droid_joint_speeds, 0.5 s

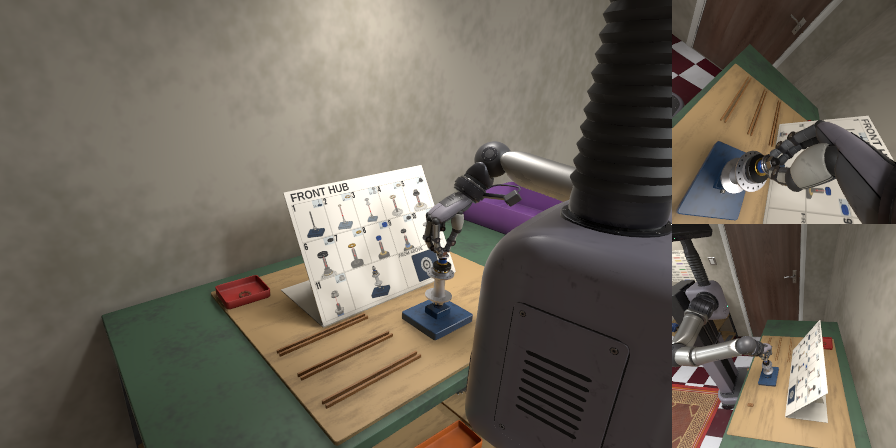R joints 149 103 39 102 -70 -78 -55, 396 -359 183, 0 0 -100, 53 85 0, 8, tips 9 28 104, 20 47 106, 5 49 106, -8 34 49. Torso joints 844. Base. Camera -14 341 549, 67 -65 -37, -70 -72 -1

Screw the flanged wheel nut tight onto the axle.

[-0.25, 0.27, 0.23, 0.73, -1.35, 0.09, 2.31, 1.00, 0.002, 0.000, 0.000, 0.000, 0.000, 0.000, 0.000, 0.000, 0.000, 0.000, 0.004, -0.004, -0.001, 0.000, 0.000, 0.000]
